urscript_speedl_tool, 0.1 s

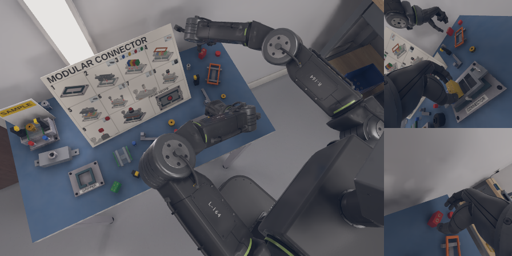R 81 796 660, 0 100 0, 59 1 81, 41, tips 13 12 104, 20 66 105, 5 66 105, -8 34 56, -18 33 51. L 111 788 338, -18 98 -9, 43 0 -90, 32, tips 13 -16 104, 20 -60 105, 5 -60 105, -8 -35 47, -18 -35 43. Base. Camera 1711, 4 94 35, 100 -4 0

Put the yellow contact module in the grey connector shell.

speedl(in_tool([0.000, 0.000, 0.000, 0.00, 0.00, 0.00]), a=5) # right
rq_move(124) # right
set_thumb([0.000, 0.000, 0.000]) # right
set_index([0.000, 0.000, 0.000]) # right
set_middle([0.000, 0.000, 0.000]) # right
set_ring([0.000, 0.000, 0.000]) # right
set_little([0.000, 0.000, 0.000]) # right
speedl(in_tool([-0.009, -0.008, 0.012, 0.00, 0.00, 0.00]), a=5) # left
rq_move(158) # left
set_thumb([0.000, 0.000, 0.000]) # left
set_index([0.000, 0.000, 0.000]) # left
set_middle([0.000, 0.000, 0.000]) # left
set_ring([0.000, 0.000, 0.000]) # left
set_little([0.000, 0.000, 0.000]) # left
set_base([0.000, 0.000, 0.00])
